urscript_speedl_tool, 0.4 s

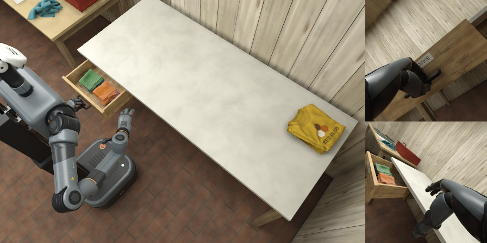R -362 1308 645, 1 91 42, 2 -42 91, 96, tips 17 -13 122, 29 106 123, 6 107 124, -18 107 121. L -735 1542 894, 47 70 54, -47 71 -52, 0, tips 17 -41 122, 24 -50 123, 6 -48 123, -13 -53 119. Base. Camera 2230, -4 90 44, 100 4 0

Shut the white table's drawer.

speedl(in_tool([0.000, 0.000, 0.000, 0.00, 0.00, 0.00]), a=5) # right
rq_move(0) # right
set_thumb([0.000, 0.000, 0.000]) # right
set_index([0.000, 0.000, 0.000]) # right
set_middle([0.000, 0.000, 0.000]) # right
set_ring([0.000, 0.000, 0.000]) # right
speedl(in_tool([-0.001, -0.053, 0.053, 0.00, 0.00, 0.00]), a=5) # left
rq_move(255) # left
set_thumb([0.000, 0.000, 0.000]) # left
set_index([0.000, 0.000, 0.000]) # left
set_middle([0.000, 0.000, 0.000]) # left
set_ring([0.000, 0.000, 0.000]) # left
set_base([0.000, 0.000, 0.000])
